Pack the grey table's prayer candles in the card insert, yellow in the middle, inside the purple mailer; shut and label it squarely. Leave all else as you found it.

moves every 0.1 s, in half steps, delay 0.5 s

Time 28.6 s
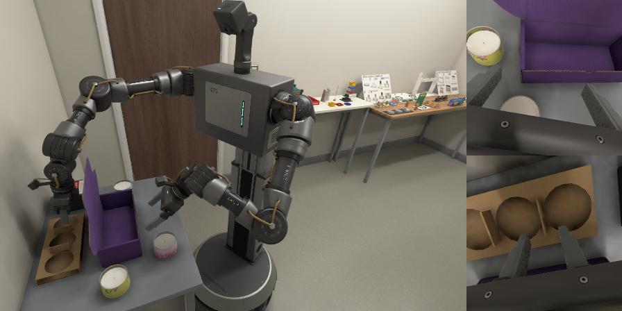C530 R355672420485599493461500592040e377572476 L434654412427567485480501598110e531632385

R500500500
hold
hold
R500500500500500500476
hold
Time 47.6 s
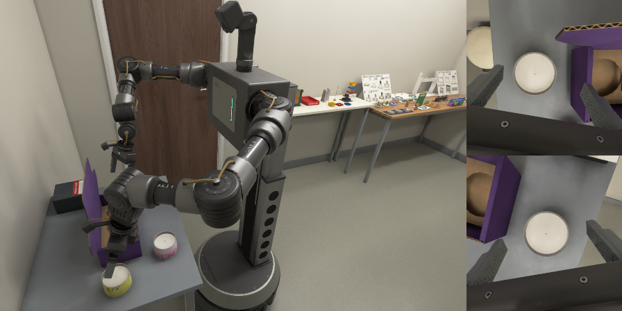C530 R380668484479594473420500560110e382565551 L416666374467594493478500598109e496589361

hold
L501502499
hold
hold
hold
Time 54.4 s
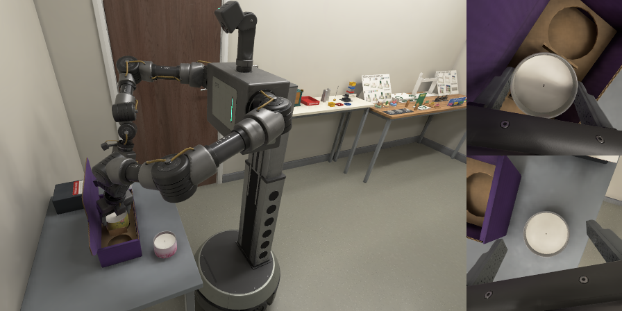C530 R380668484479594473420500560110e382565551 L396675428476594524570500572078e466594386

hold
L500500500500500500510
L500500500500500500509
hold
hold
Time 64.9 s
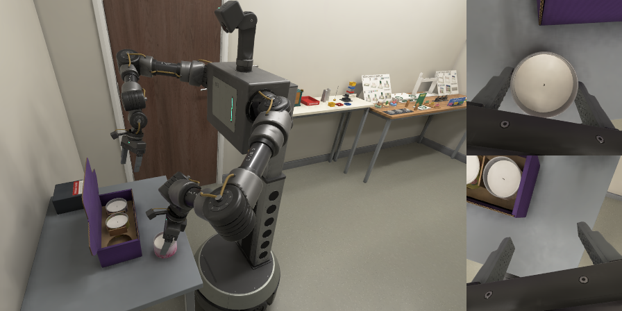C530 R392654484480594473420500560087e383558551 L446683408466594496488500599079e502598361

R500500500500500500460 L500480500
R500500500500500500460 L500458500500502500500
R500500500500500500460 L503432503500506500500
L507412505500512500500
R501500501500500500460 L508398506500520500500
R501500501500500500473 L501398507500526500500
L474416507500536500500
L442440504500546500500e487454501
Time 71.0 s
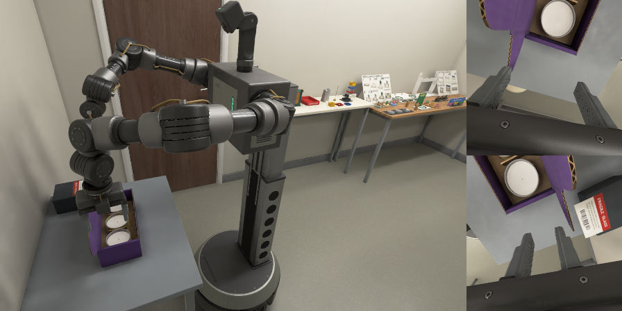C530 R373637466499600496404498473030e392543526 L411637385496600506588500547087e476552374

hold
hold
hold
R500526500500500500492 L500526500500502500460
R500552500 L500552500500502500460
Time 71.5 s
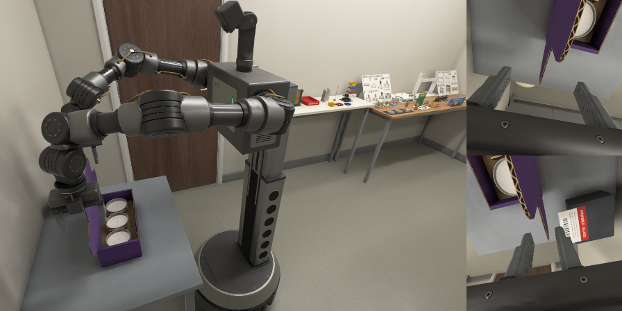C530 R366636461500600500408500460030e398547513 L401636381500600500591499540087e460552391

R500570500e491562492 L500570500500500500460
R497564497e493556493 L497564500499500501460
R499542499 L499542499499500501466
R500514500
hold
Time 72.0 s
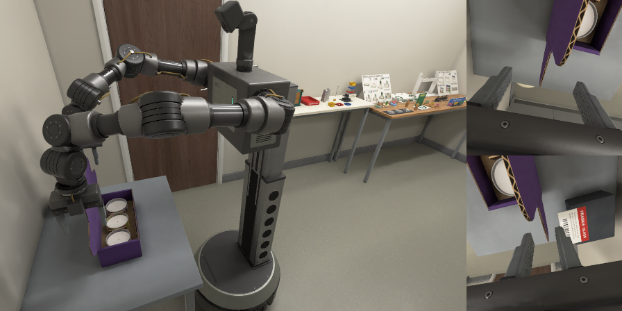C530 R366639461499600500408500460026e397548513 L401639381500600500592500540077e460553391

hold
hold
hold
hold
hold
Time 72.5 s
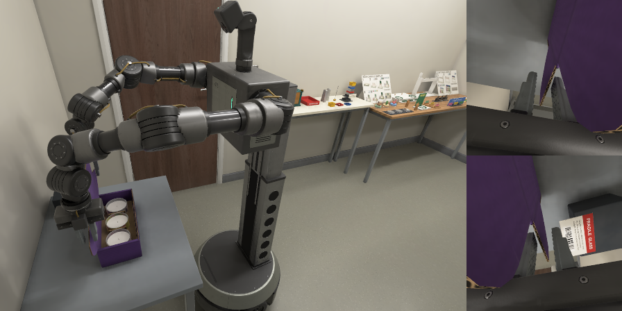C530 R365650461500600500408500460022e396558511 L400650381500600500592500540022e459561390

hold
hold
hold
R500500500500500500478 L500500500500500500478
hold
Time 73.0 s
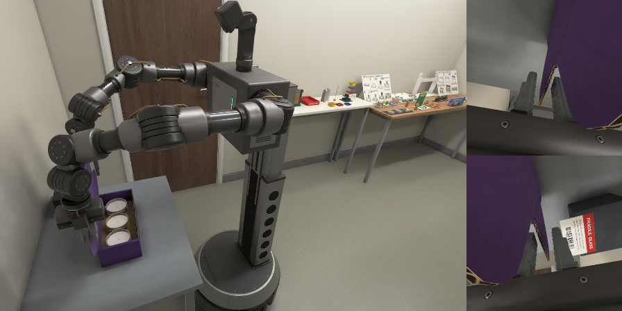C530 R365650461500600500408500460022e396558512 L400650381500600500592500540022e459561390

L501500501
hold
R500500500
hold
hold
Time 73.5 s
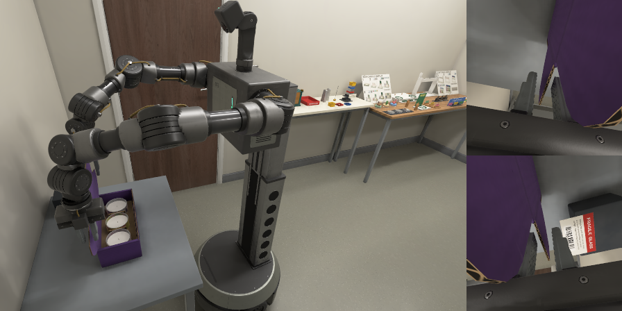C530 R365650461500600500408500460017e396558512 L400650381500600500592500540018e459561390

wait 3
R503500500500510500509 L501500501500490500509
R507500502499520499500 L505500503500480500500
R510500502499530499500 L508500506500470500500
R513500502499536499500 L509500508500464500500
R513500502500540500500 L511500509500462500500
R514500501500540500500 L511500509501460501500
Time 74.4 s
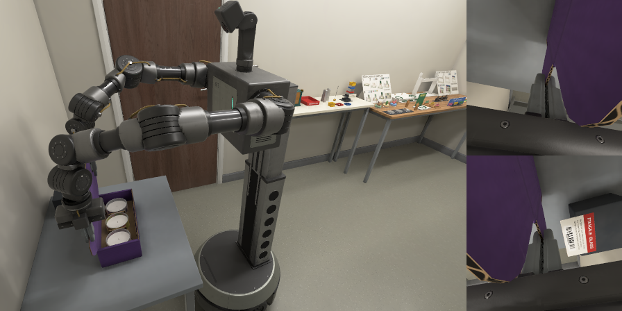C530 R365650461500600500408500460002e396558511 L400650381500600500592500540002e459561390

R514500501500540500500 L509500510503460500500
R516500500499540499500 L508500512503460500500
R514500498499540499500 L508500512500460500500e508498491
R513500497499540499500 L506500513500460500500e508496491
R513500497500540500500 L506500513500460500500e506502492
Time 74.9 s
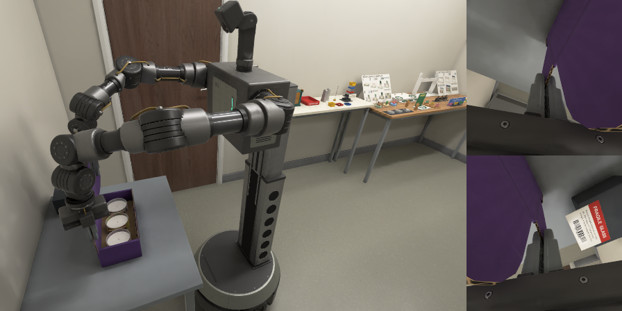C530 R368650462500600500401500485003e395559514 L402650382500600499578500562002e461561388

R514500495500540500500 L503500513500460500500e505504493
R513500494500540500500 L503500513500460500500e501494499
R513500494499540499500e503496497 L503500513500460500500e500490500
R512500492499540499500e505492493 L502500514500460500500
R512500492500540500500e503500495 L502500514501460501500
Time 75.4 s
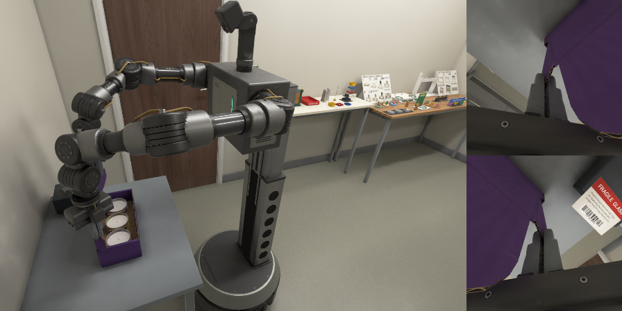C530 R371650462500600500402500520003e393560516 L405650385500600500552500585002e463562385

R510500491500540500500e502504496 L499500514503460500500e500498500
R510500491500538500500e505498493 L499500514500460500500e499494501
R510500491499538499500e503500495 L499500514500460500500
R509500489499538499500e503504495 L498500513500460500500
R509500489500540500500e505504490 L498500513500460500500e495496507
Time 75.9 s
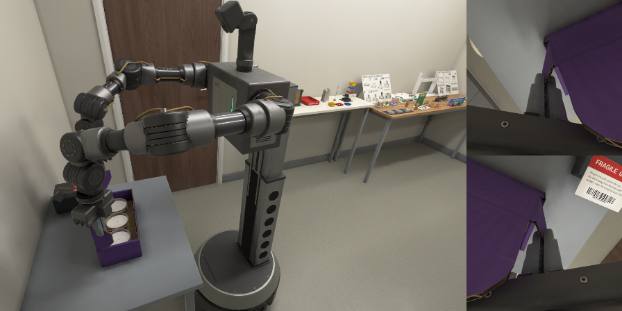C530 R374650461500600500415500553003e393561515 L406650388500600499519501598002e464561384

R509500489500540500500e505496490 L496500514500460500500e498494504
R509502489497538503500e499496501 L498502513500462506500e504498496
R512504492494534508500 L501504513497466511500
R516510500490522519500 L511510512493480519500
R521514505487508528500 L519514510490492528500
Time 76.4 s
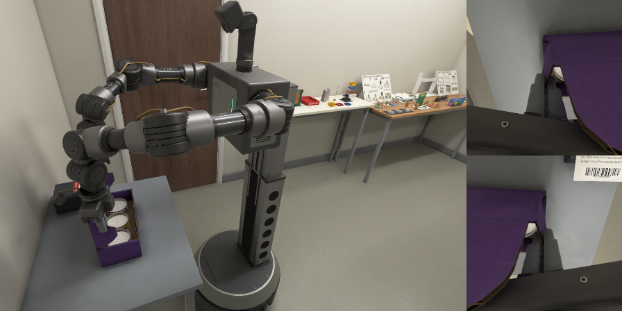C530 R377650458500600500439500579003e394561514 L406650391500600500483500599002e463561384

R524518508485500532500 L522518510487500530500e553524445
R522520510485498532500 L521520508485500532500
R521522508487498530500 L521522508485502532500
R519524510487498530500 L519524507485502532500
R518526508487498530500 L518526505485502532500
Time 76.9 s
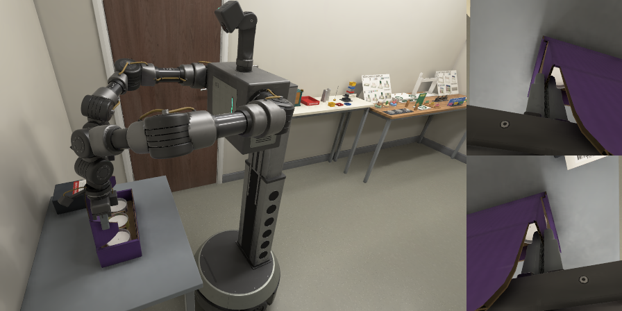C530 R379651456493600497465500594003e394561515 L406651395493600497455500589002e466561381

R515528508487498530500 L517528507487502530500
R514530506488498532500 L515530505487502530500
R511530506487498533500 L512530505487502530500
R511532506487498533500e528538451 L512532505485502532500
R510532505488498532500e538534437 L510530505484502530500
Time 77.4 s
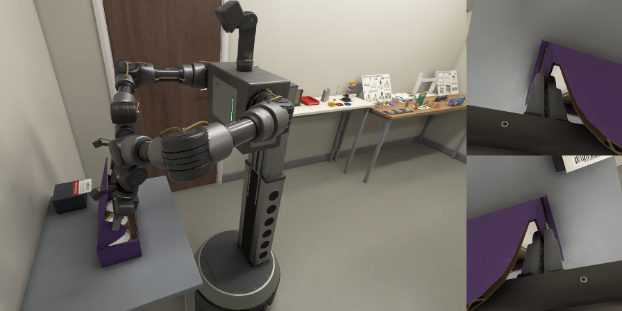C530 R385655459464592485465502594003e391563520 L412655397465592484455498589003e477567370

R507528505491498526500e543526437 L507526505487502525500
R504520502493498519500e537522451 L506518500491502516500
L504510499494502508500
hold
hold
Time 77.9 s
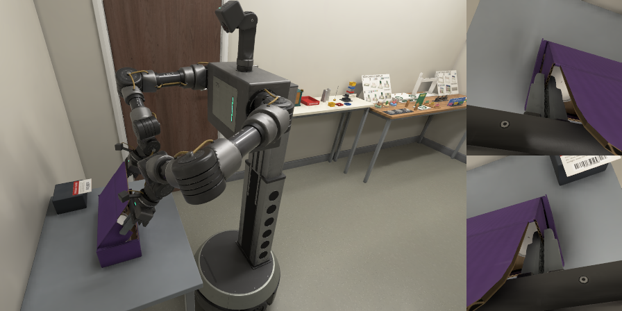C530 R389661461440575474463503593003e395571512 L415661399440575474457497590003e484578366

L500502500501500499500
R500502500500500500500
hold
hold
hold
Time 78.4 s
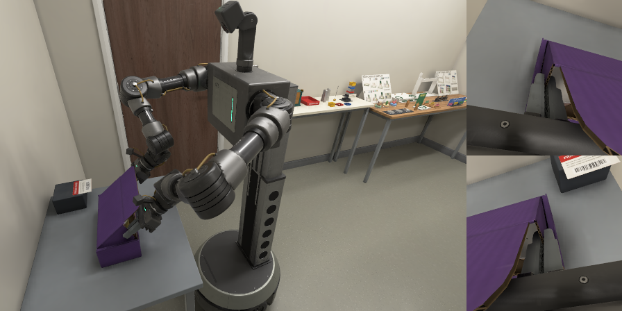C530 R390665461430564469462503593003e402575502 L417665399430564469458498591002e488585364

hold
L500502500500500500511
hold
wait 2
L503498500
L517486507
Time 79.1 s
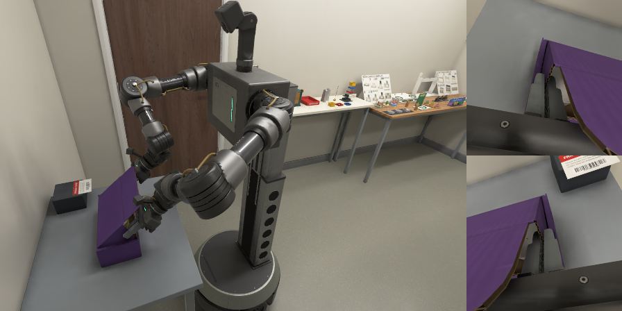C530 R390665461430564469463504593003e402575502 L417665399430564469458497591002e489585364

L530472513501500499500
L543456515502500496500e486476505
L550442509503500492500e462444512
L542426487507500481500e481410503
L529420466510500467500e515392487
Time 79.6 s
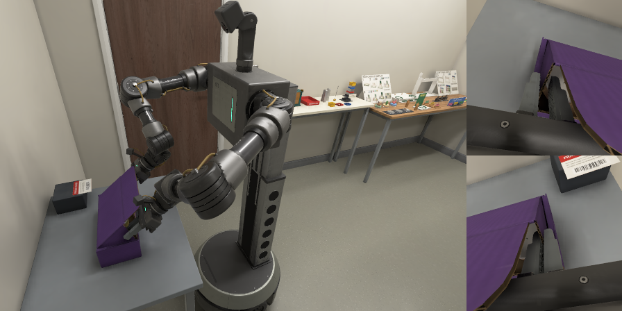C530 R390665461430564469462503593003e402575502 L417665399430564469458497591013e489585364

L501418477514500458500e507380499
L477420507517502456500
L457440551515502460500e439406554
L450466582513502467500e416428574
L453490595509500474500e409454584
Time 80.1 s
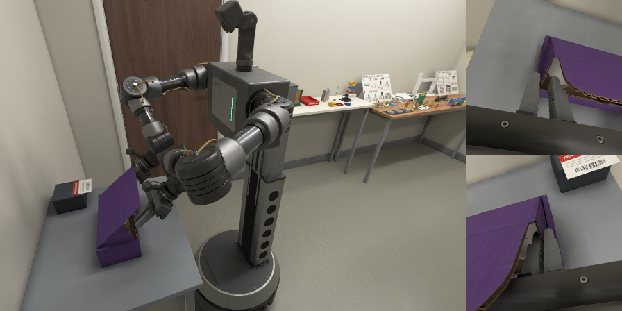C530 R390665461430564469462503592003e402575502 L428650400436571473459497591013e487575364

L462500593507500481500e419478580
L475506589
L484508584502500496500e444490566
L490510567501500499500e455482564
L493508549e469484549
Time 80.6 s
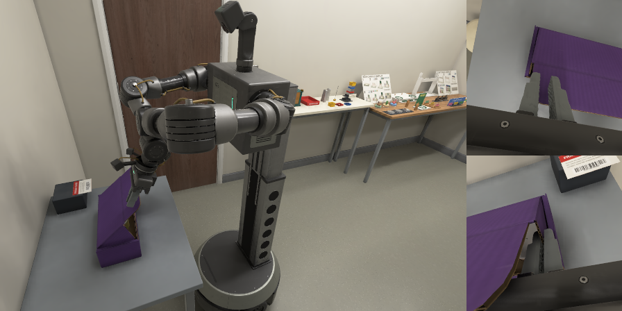C530 R390665461430564469462503593003e402575502 L421636409462591484460499592013e479550371

L497504527
hold
hold
hold
hold
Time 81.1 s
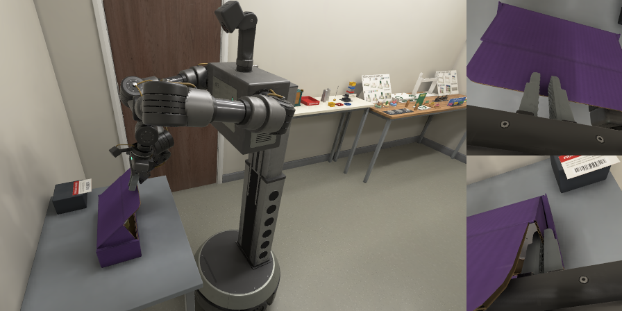C530 R390665461430564469462503593003e402575502 L416638430469594486460500592013e462546390

R500502500500500500511 L499500501500500500487
hold
hold
R499500499
hold
hold
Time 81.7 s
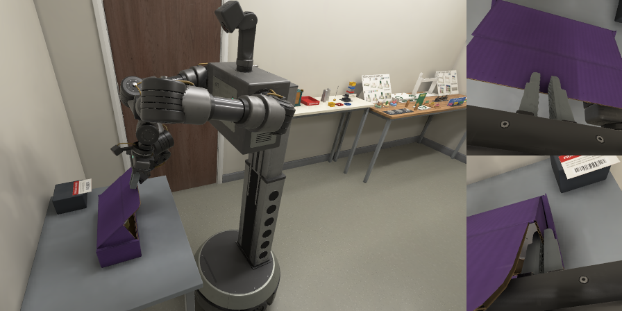C530 R390665461430564469462503593003e402575502 L416638432469594486460500592013e460545393

R508492503e505490490
R522480510e519474473
R533466519500498497500e520456471
R533456535501498492500e506444492
R516460548500496482500e463440549
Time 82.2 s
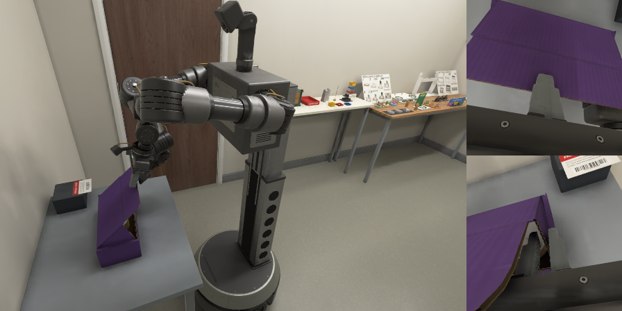C530 R390665461430564469462503593014e402575502 L415638432469594486460500592000e460545393

R481478557500494470500
R453492558498492462500 L497500503
R434498540497492457500
R424498517497490454500
R420498485494488454500e469506648
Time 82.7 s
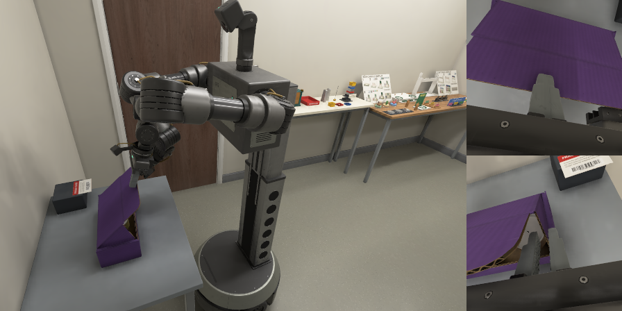C530 R395659465432566468461504592014e405567498 L415638432469594486460500592000e460545393

R417502461493486456500e487510581
R412506447494488457500e496518525
R408508445496488456500
R419510439495490459500
R436512425497490463500
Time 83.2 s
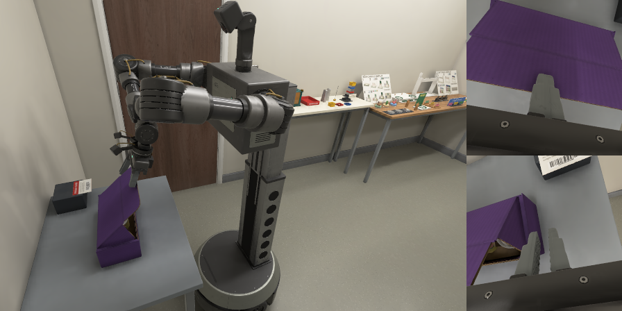C530 R384657476458584465460517590014e384561541 L415638433469594486460500592000e460545393

R473512412497494473500
R509512401498496486500
R533516399
R541516402
R544520408 L505510503
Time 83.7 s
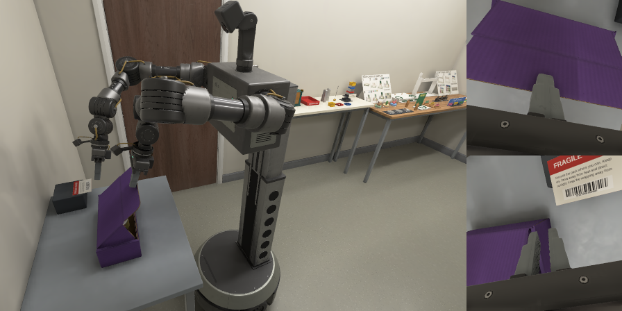C530 R363658464496591459461536585014e383566545 L415638432469594486460500592000e460545393

R546524413 L511524506
R550530421 L519540510
R550532426 L525550510
R549536441 L530558513
R544538459 L529560514
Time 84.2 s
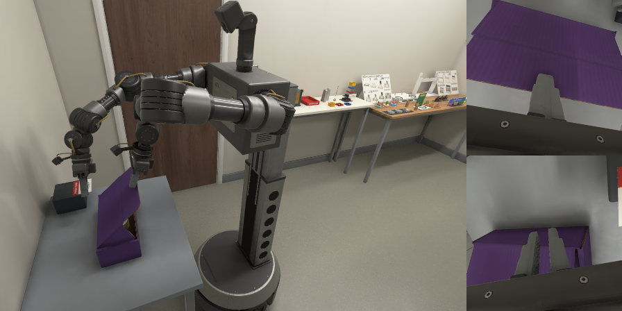C530 R364662440509590458464542583014e392575518 L415638432469594486460500592000e460545393

R530534479 L522562513
R520526493 L514566509
R510516502 L505564503e491550505
L500564500e494546505
L492558497
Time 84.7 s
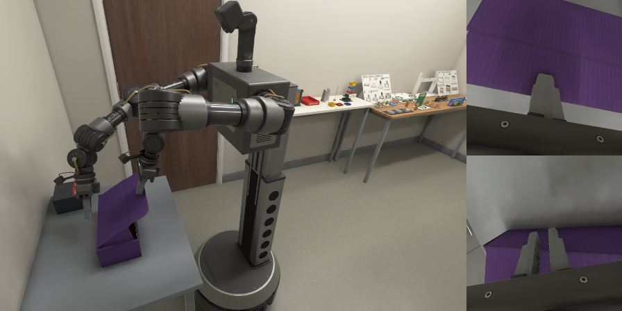C530 R376670420509590458463542583014e406584499 L420648434468594486460500592000e458553394

L485554492
L481540490
L478532490
L478516490
L481498490
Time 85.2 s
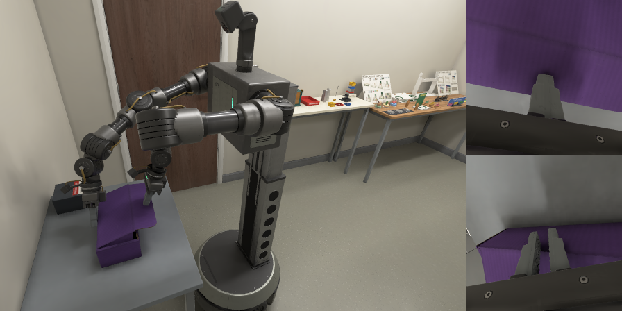C530 R381675417508590458463542583013e408588497 L423664436468594486460500592000e455565395

L481480490
L481466490
L481460490
L478458490
L471460486
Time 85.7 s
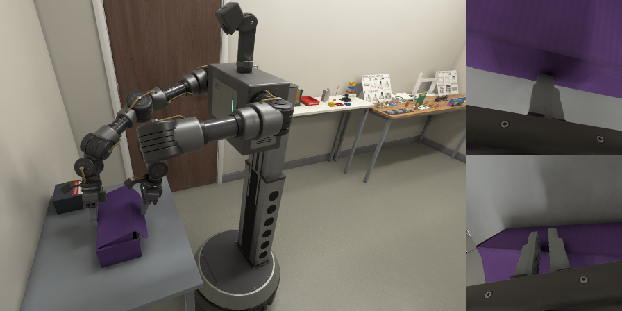C530 R381675417508590458463542583014e408588497 L419673434469594486460500592000e455572395

L467466484
L468480485
L475498487
L482506492
L490504495
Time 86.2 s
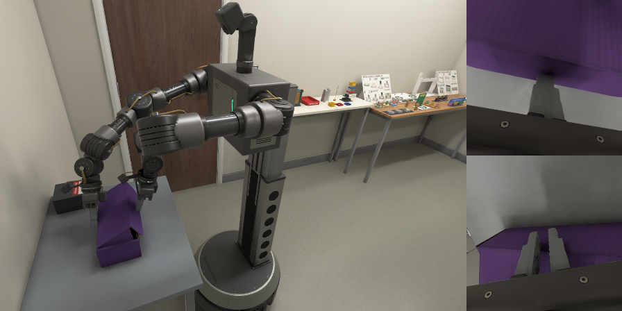C530 R381675417508590458463542583014e408588497 L416665432469594487460500592000e456567394

hold
hold
R500502500494500511487
R496500498489500523500
R496498498486500529500
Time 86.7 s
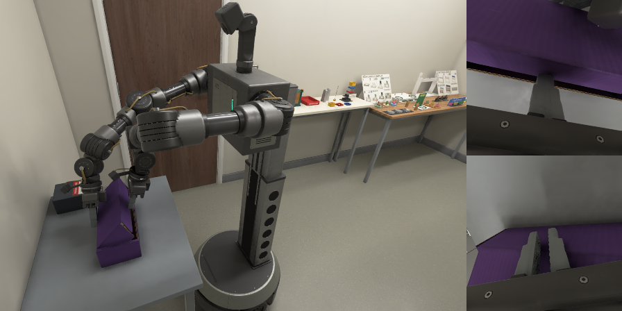C530 R381675417508590458463542583013e408588497 L410662430469594487460500592000e456564394

R496498498487500530500
R497496497487500530500
R497496497486500529500
R499496499486500526500
R499498499489502523500 L495500497
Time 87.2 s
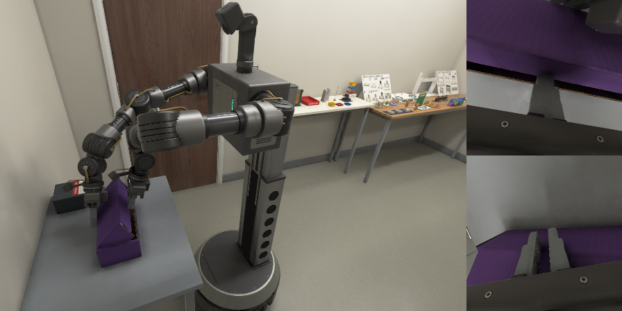C530 R381675417501589455460542581013e404587501 L410662430469594487460500592000e456564394

R499498499490502522500 L496512498
R500500500490500519500 L499520499
R500502500492500518500 L503518500
R500502500492502515500 L506508500
R500502500492502512500 L507500502
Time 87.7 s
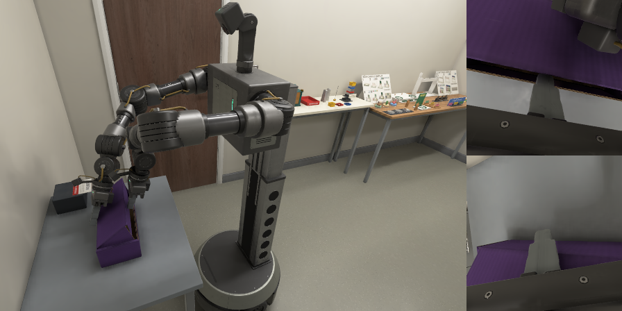C530 R379673417480581445450540577000e398586509 L410662430469594487460500592000e456565394

R500502500494500511500 L507496502
L513490502
L518482500
R498500504503500492500 L524466494
R495496510508500479500 L525450486
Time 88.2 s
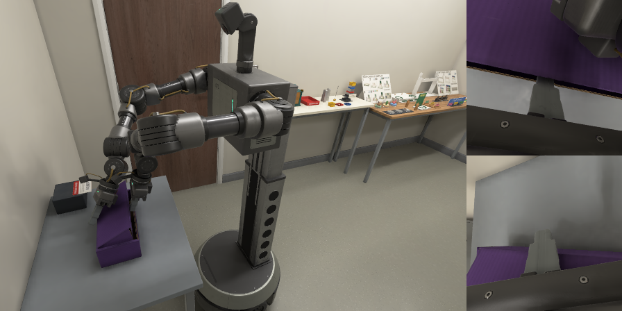C530 R379672417468574440444536575000e397587511 L412666431469594487460500592000e456567394

R491488516515500465500 L514440471
R489484521518500457500 L501438459
R490480522521500452500 L479458446
R490478528523500453500 L464486441e524488473
R489470547519502461500 L459518448
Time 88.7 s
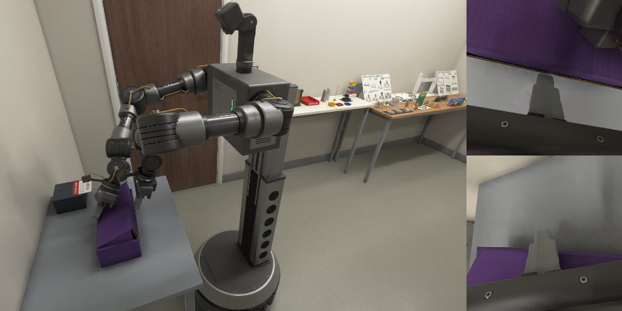C530 R379672417467572440443536574000e396587512 L416662431469594486460500592000e457564392

R487464570516502473500 L465536464
R483458593512502487500e461448564 L485546486
R484460602510500499500 L503544500
R488460607508500506500 L511536506
R494462604507500507500 L510526505
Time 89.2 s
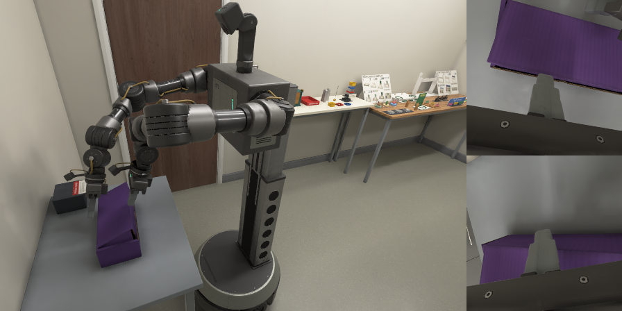C530 R376668422496588452457542580000e397582510 L414651420469594486460500592000e464556385

R511472603507502507500 L507518502
R529488602508502509500 L504508502
R550502595508500509500
R562510584508500509500e491484559
R560514564507500507500
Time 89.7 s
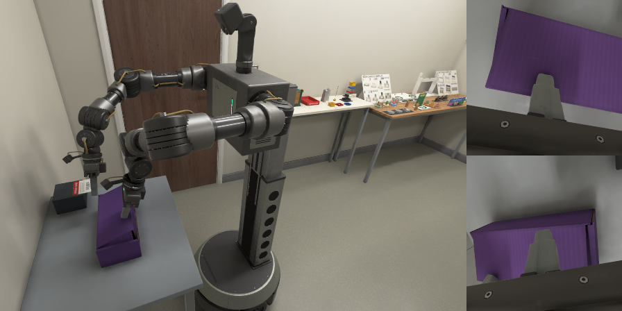C530 R373659444504592461463537585000e388570526 L411661416469594486460500592000e464563383

R544510547507500505500
R523506525504500502500
R508502509
hold
hold
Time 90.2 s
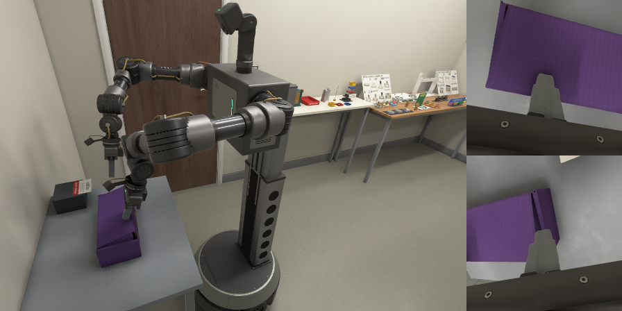C530 R382656469497594467462530588000e383564547 L411662416468594486460500592000e464565383

R504506486 L504494502
R510514475500502500500 L506482495499502496500
R513524472 L513480467488504489500
R510530478 L524488436477508483500
R507536483 L532500418472510477500
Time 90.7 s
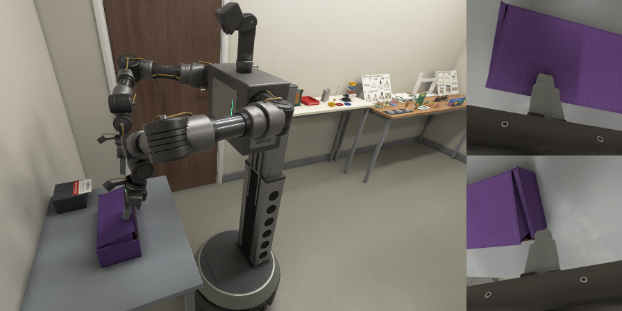C530 R388657475495595469461526588000e383563551 L411662416468594486460500592000e464564383

R506536486 L533508414470510476500e491486514
R508532485 L525518432474508480500
R508524482 L515526457480506486500
R506514486 L508524482
R506506489 L500518497496502498500
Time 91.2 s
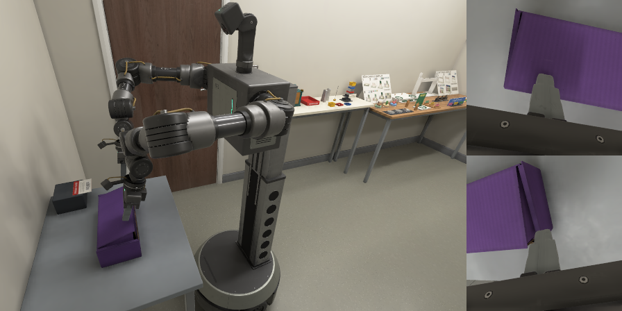C530 R390661470495595470462526589000e383567545 L414659410474594480463510592000e464561384

L500510503
L500504503
hold
hold
R502500496 L500500503
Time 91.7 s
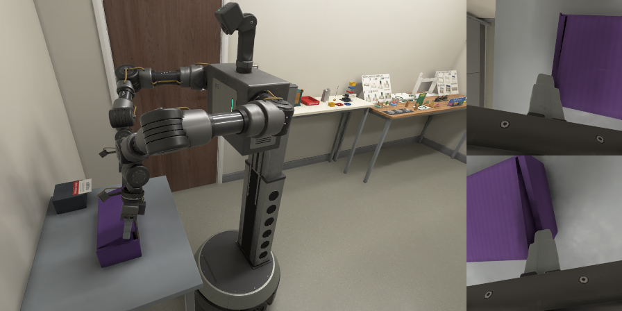C530 R391669466495595470462526589000e384573540 L419664395486592463472532590000e461562387

R503500492 L498500504
R505500488 L500500506
R504500486 L500500506
R503500489
L500502506
R503500492 L498502507500500503500
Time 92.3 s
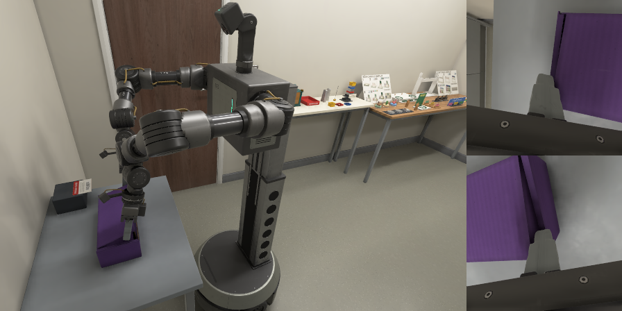C530 R392669465494595470462526589000e384573539 L419665396485592463472532590000e461563387

R505500490 L498504507
R505500488 L498504510500500503500
R506500486 L497504511
R507500483497498500500 L496504514
R508498482 L495504515
